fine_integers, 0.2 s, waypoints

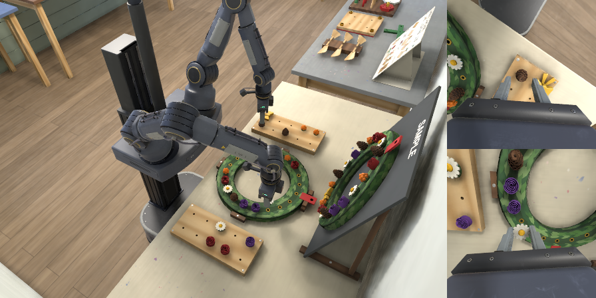R 553 -124 93, 0 1 -100, -16 99 1, 34. L 321 273 81, 0 0 -100, -45 89 0, 45. Base. Camera 825 -770 1105, -39 56 -73, 85 53 -5
55337,-12406,9316,2510,-31307,-100,3368,32079,27308,8148,7314,-30522,1,4464,0,0,0

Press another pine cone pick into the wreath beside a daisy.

55268,-12364,8259,2512,-31309,-111,2260,32007,27351,7396,7314,-30520,4,4464,19,13,-3
